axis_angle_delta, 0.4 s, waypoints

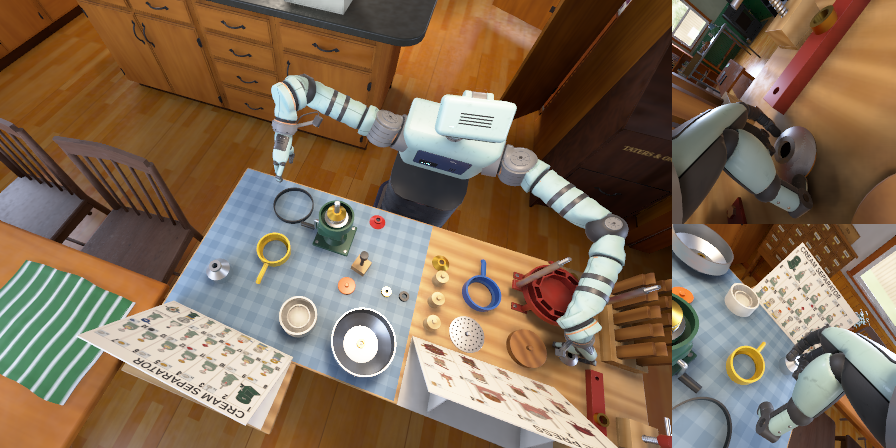R 501 -443 279, 0 0 -100, 100 0 0, 38, tips 13 5 96, 12 74 97, 5 37 62. L 652 520 1, 1 0 -100, -17 -98 0, 35, tips 13 -7 93, 13 -72 94, 5 -37 62. Base. Camera 967 -154 970, -45 -13 -88, -33 94 3

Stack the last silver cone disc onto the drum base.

right position: 0.0 0.0 0.0; gripper: 3.8; thumb: 0.1 0.1 -0.1; index: 0.0 0.0 -0.1; middle: 0.0 0.0 0.0
left position: 0.0 -0.1 -0.5; rotation: -0.65 0.76 -0.02 0.1; gripper: 1.8; thumb: 0.0 -0.3 -0.1; index: 0.0 0.5 -0.2; middle: 0.0 0.0 0.0
base: 0.0 0.0 0.0
